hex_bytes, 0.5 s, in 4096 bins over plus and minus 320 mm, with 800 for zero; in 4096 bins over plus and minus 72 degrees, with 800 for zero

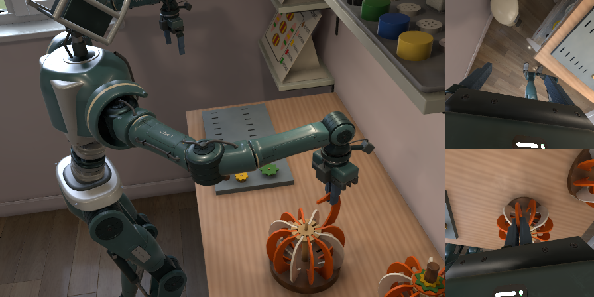R 212 843 921, 0 100 0, 53 1 -85, 5. L -242 796 1779, 0 100 0, 50 0 -87, 110. Base. Camera 1902, -4 59 81, 100 7 0

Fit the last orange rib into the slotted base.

8018039397FB80C7FEFFF800800800800800800000800800800
